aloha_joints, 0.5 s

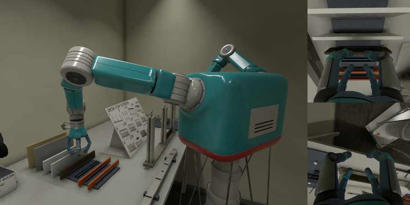R joints 125 45 -137 121 -69 34 152, 382 -197 148, 0 0 -100, -16 99 0, 49, tips 0 -31 123, 32 0 123, 0 31 123, -31 0 123. L joints 89 92 -122 93 -73 51 -1, 388 560 90, -1 0 -100, 99 -15 -1, 38, tips 0 26 123, 25 0 123, 0 -25 123, -25 0 123. Torso joints 397. Base. Camera -404 637 477, 84 -51 -19, -51 -86 3
[1.551, 1.607, -2.122, 1.628, -1.266, 0.897, -0.011, 0.30, 0.000, 0.026, 0.123, 0.025, 0.000, 0.123, 0.000, -0.025, 0.123, -0.025, 0.000, 0.123, 2.190, 0.781, -2.398, 2.107, -1.206, 0.600, 2.653, 0.39, 0.000, -0.031, 0.123, 0.032, 0.000, 0.123, 0.000, 0.031, 0.123, -0.031, 0.000, 0.123, 0.397, 0.000, 0.000, 0.000]

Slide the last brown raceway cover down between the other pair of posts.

[1.455, 1.543, -2.124, 1.587, -1.257, 0.799, -0.006, 0.30, 0.000, 0.026, 0.123, 0.026, 0.000, 0.123, 0.000, -0.026, 0.123, -0.026, 0.000, 0.123, 2.191, 0.781, -2.398, 2.107, -1.206, 0.600, 2.653, 0.39, 0.000, -0.032, 0.123, 0.032, 0.000, 0.123, 0.000, 0.031, 0.123, -0.031, 0.000, 0.123, 0.397, 0.000, 0.000, 0.000]
